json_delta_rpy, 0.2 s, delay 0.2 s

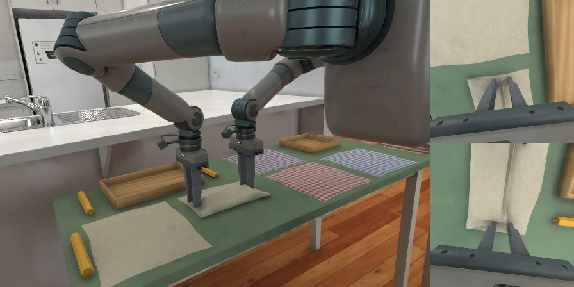R 501 -58 17, 0 0 -100, 99 -15 0, 30. L 531 143 15, 0 0 -100, 99 -15 0, 30. Base. Camera -165 616 413, 75 -61 -25, -64 -77 -5

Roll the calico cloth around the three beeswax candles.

{"right": {"position": {"x": -0.2, "y": 0.0, "z": 0.2}, "grip": 0.17}, "left": {"grip": 0.16}}
